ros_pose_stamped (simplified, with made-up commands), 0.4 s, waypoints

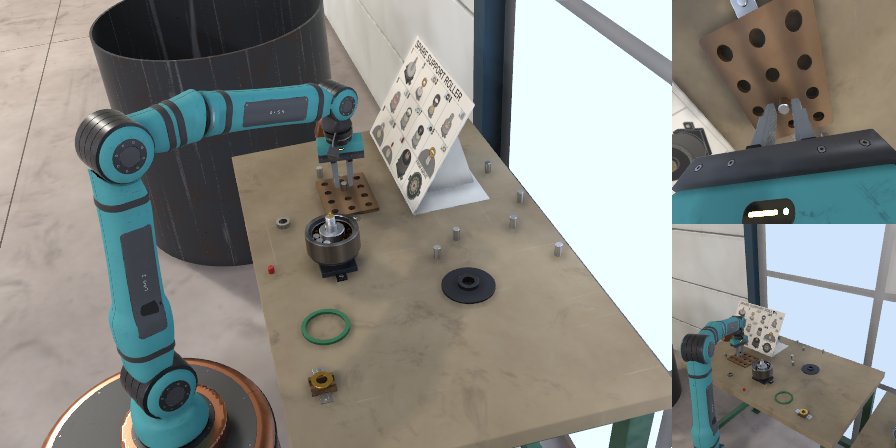R 583 296 35, 0 0 -100, -99 12 0, 22. Base. Camera 344 -1288 1063, 11 80 -59, 98 -20 -10
pose: {position: {x: 0.5833, y: 0.2956, z: 0.0351}, orientation: {x: 0.664, y: -0.748, z: -0.001, w: 0.000}}
gripper: {position: 0.0221}
base: {forward: 0.0000, left: 0.0000, turn_left: 0.000}

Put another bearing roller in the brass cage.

pose: {position: {x: 0.5832, y: 0.2952, z: 0.0477}, orientation: {x: 0.664, y: -0.748, z: -0.001, w: 0.000}}
gripper: {position: 0.0005}
base: {forward: 0.0000, left: -0.0002, turn_left: 0.000}
